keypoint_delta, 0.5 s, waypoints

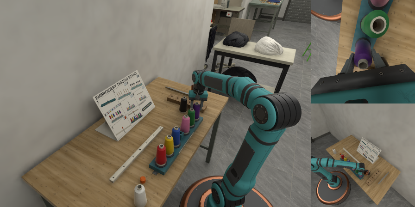R 267 771 1071, 0 100 0, -100 0 4, 47. Base. Camera 883, 0 57 82, 100 -1 0

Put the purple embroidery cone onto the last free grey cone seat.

R500500500513500500489501501 B500500500
